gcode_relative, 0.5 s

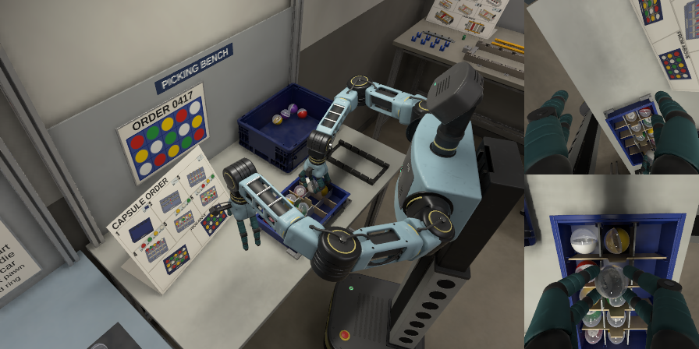R 395 -105 98, -1 -3 -100, -90 43 -1, 29, tips 19 -23 131, 19 23 130, -19 22 130, -19 -22 131. L 551 255 250, 0 0 -100, 64 -77 0, 112, tips 18 66 131, 19 -66 131, -19 -66 131, -19 66 131. Base. Camera 311 874 1160, 19 -66 -72, -96 -28 0

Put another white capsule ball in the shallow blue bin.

T1 G91 G1 X-0.3 Y2.9 Z-1.9 A0.0 B0.0 C0.0 S14.6
T2 G91 G1 X0.0 Y0.1 Z0.0
